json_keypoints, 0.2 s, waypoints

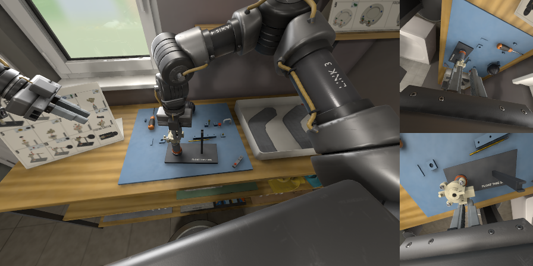R 462 -27 998, -1 7 -100, -30 -95 -6, 8. L 505 233 1127, 0 -56 -83, 100 0 0, 18. Base. Head -16 50. Camera 124 -21 1399, 62 -18 -76, -28 -96 0
{"right": {"points": [463.8, -34.6, 1118.1, 466.1, -13.7, 999.2, 457.9, -39.9, 997.6]}, "left": {"points": [504.7, 300.7, 1226.3, 523.5, 233.1, 1127.2, 485.9, 233.1, 1127.2]}, "base": [0.0, 0.0, 0.000], "head": [-0.280, 0.865]}

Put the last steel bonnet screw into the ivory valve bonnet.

{"right": {"points": [463.7, -35.5, 1113.9, 465.0, -18.0, 994.8, 458.9, -37.3, 993.6]}, "left": {"points": [505.0, 299.9, 1226.6, 523.7, 232.2, 1127.4, 486.0, 232.6, 1127.2]}, "head": [-0.270, 0.865]}
